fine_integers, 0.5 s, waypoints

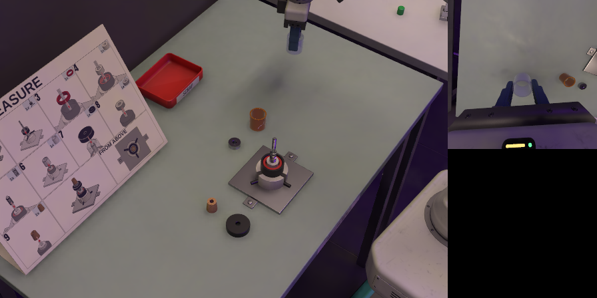R 571 -45 138, 1 0 -100, -52 86 -1, 37. Base. Camera -106 903 1108, 45 -47 -76, -73 -69 0
57145,-4471,13836,-8434,30222,-89,3726,0,0,0

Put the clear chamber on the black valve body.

47146,11850,18433,-8425,30257,10,3145,3,1,0
